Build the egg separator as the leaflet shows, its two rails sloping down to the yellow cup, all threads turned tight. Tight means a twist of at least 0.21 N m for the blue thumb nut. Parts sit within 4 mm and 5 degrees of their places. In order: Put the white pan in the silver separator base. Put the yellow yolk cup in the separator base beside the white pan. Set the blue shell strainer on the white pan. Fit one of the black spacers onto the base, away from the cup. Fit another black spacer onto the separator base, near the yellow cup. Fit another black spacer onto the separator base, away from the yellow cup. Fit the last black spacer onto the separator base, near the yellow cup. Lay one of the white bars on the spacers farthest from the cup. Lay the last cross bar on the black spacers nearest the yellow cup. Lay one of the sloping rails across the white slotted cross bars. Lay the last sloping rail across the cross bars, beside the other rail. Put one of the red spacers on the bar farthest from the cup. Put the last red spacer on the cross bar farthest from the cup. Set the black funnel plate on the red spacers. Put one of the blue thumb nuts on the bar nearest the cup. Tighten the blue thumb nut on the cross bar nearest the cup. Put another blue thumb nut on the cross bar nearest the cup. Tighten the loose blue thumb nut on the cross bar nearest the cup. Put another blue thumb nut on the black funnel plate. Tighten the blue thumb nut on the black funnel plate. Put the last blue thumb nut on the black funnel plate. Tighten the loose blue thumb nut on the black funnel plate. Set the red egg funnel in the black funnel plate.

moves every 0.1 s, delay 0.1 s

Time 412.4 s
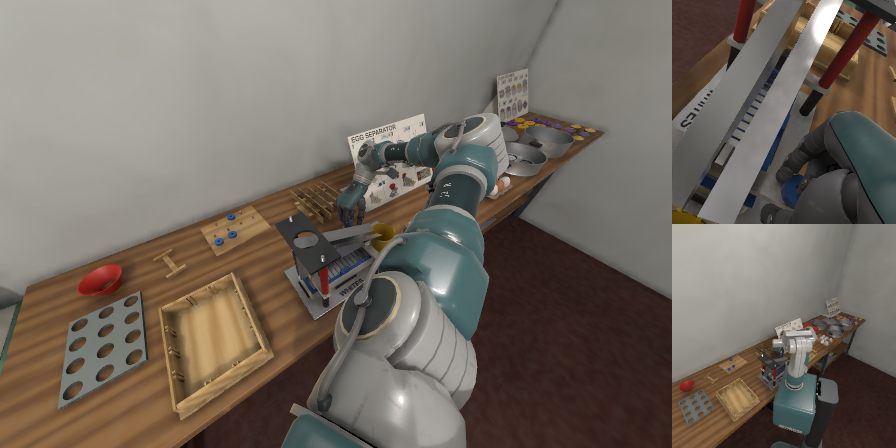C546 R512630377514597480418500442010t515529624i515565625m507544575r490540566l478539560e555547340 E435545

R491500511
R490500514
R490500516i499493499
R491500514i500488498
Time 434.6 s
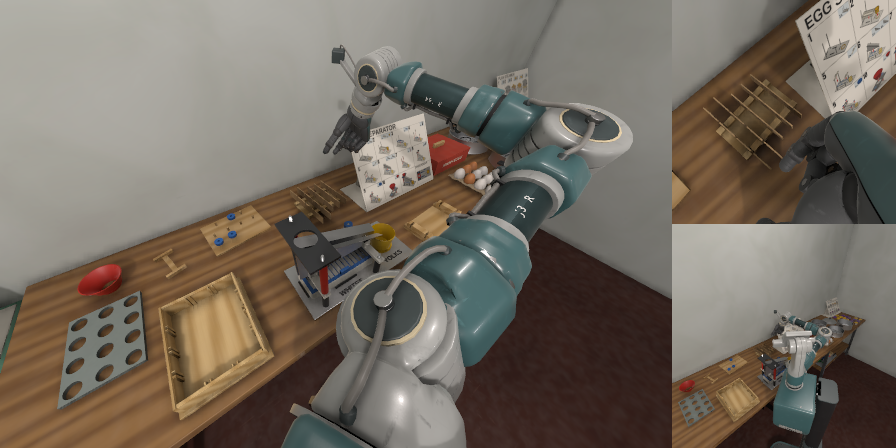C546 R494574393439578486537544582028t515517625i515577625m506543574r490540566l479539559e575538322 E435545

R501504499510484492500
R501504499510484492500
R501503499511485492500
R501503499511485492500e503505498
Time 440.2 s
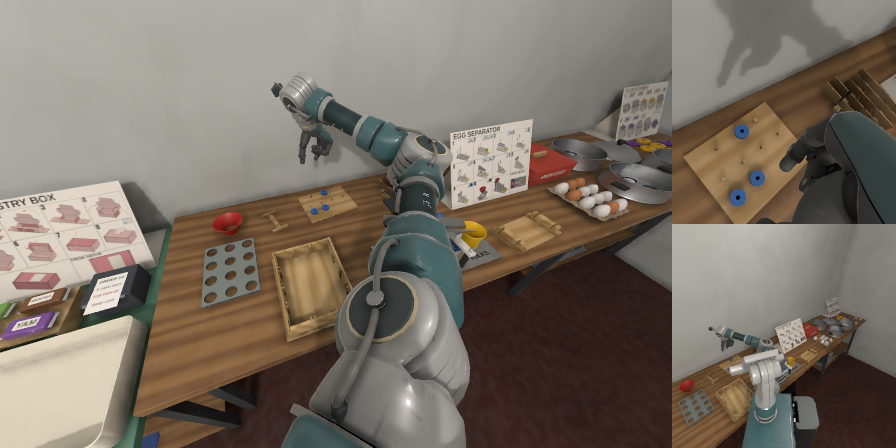C546 R475592416471596497565522572028t515517625i515577625m506543574r490540566l479539559e538558348 E435545

R490503505499519500500
R491504505499519500500
R491506504500520500500
R492509503500520499500
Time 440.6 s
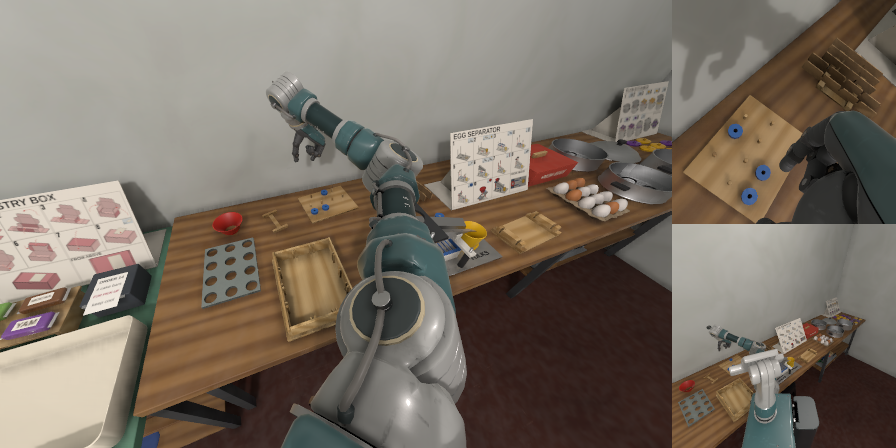C546 R471594419470595503582524552028t515517625i515577625m506543574r490540566l479539559e526563351 E435545

R494513502500519499500
R496517501501519498500
R499525498502519496500
R502534495502519494500
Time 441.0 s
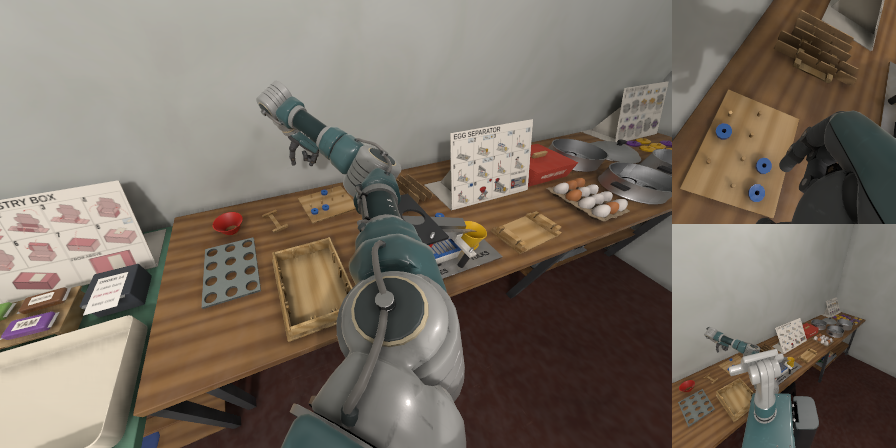C546 R469600421474596512594522528028t515517625i515577625m506543574r490540566l479539559e516566351 E435545

R505542492502518493500e489510498
R508546491503517492500e489510499
R509547491503517492500
R509547490503517492500
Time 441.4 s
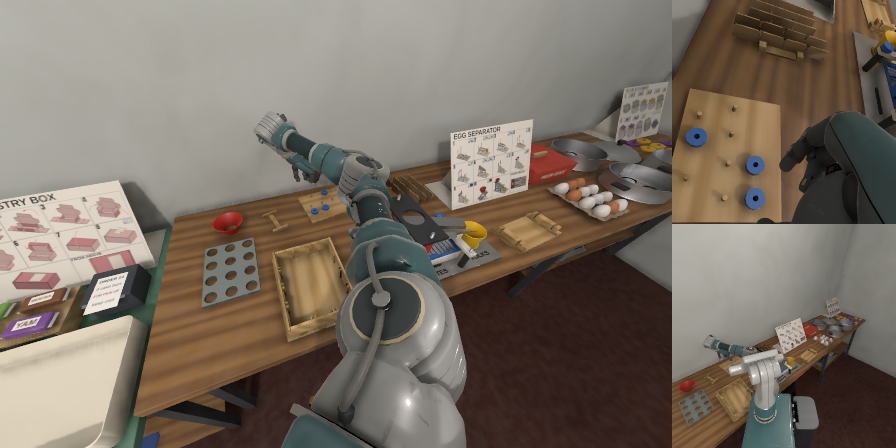C546 R471617419488597520599511504028t515517625i515577625m506543574r490540566l479539559e512570351 E435545

R507543490503515493500
R506537491502513494500
R506529493502511495500
R505523494501509495500
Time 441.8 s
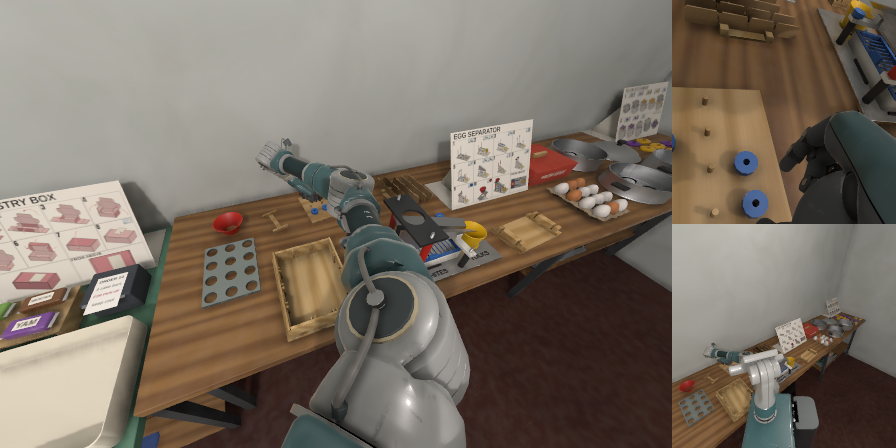C546 R475635417501597524599503484028t515517625i515577625m506543574r490540566l479539559e505577349 E435545

R503513496501505497500
hold
hold
hold
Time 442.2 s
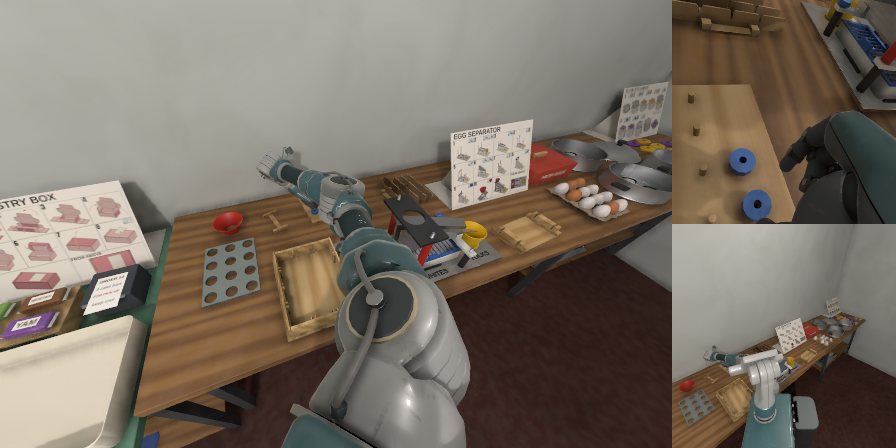C546 R476640416506597525597499477028t515517625i515577625m506543574r490540566l479539559e501580347 E435545

hold
hold
R501499497
R502498497
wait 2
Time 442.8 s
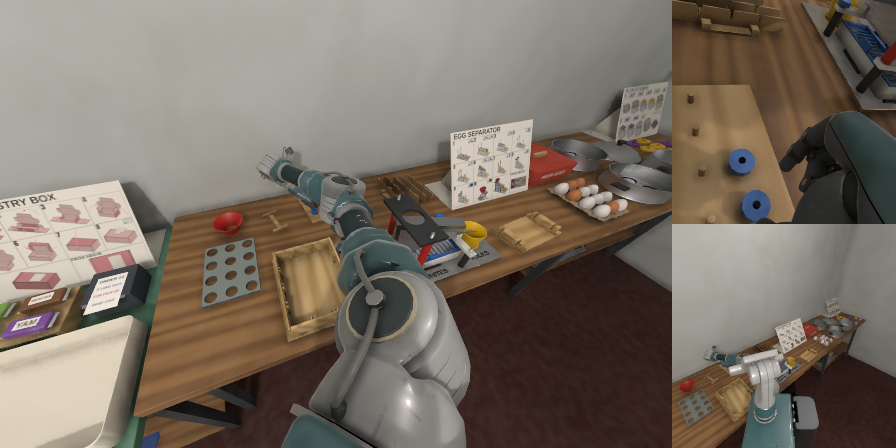C546 R476639416506597525597499478028t515517625i515577625m506543574r490540566l479539559e501580348 E435545

hold
R500508502
R499517506500500501500
R499520505
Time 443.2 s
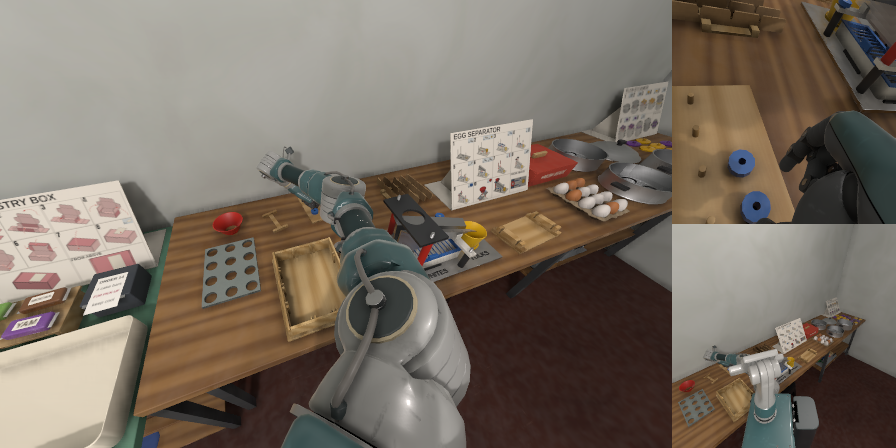C546 R476640416506597525597500477028t515517625i515577625m506543574r490540566l479539559e500580347 E435545

R500517501
R501514497
R502512496
R502507497
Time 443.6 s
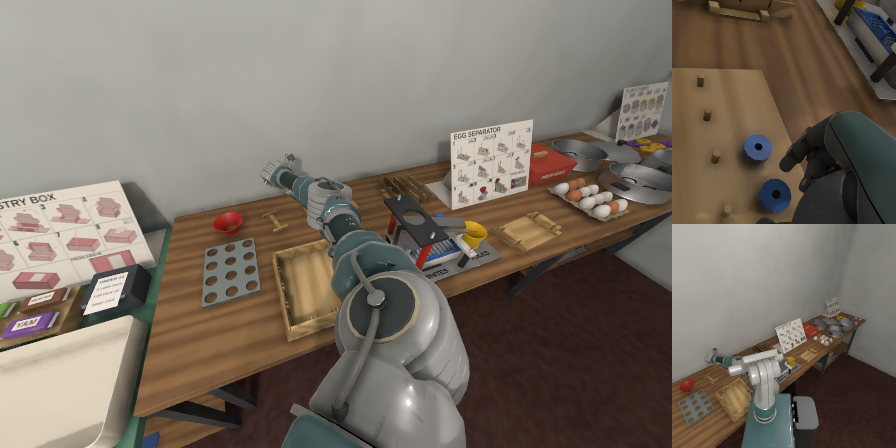C546 R475648418506597525597500478028t515517625i515577625m506543574r490540566l479539559e494583345 E435545

hold
hold
hold
hold
